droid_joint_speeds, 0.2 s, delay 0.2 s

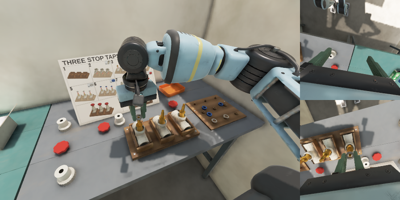R joints 132 29 -88 99 100 -95 71, 504 -105 946, 0 0 -100, -1 100 0, 22. L joints 141 64 -81 134 -66 102 -106, 349 260 995, 0 0 -100, 0 100 0, 110. Torso joints 335. Base. Camera 217 -32 1247, 73 -29 -62, -37 -93 0

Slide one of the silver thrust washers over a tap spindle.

[-0.13, 0.01, -0.06, 0.05, -0.13, 0.10, 0.02, 1.00, 0.00, 0.00, 0.00, 0.00, 0.00, 0.00, 0.00, 0.00, 0.000, 0.000, 0.000, 0.00]
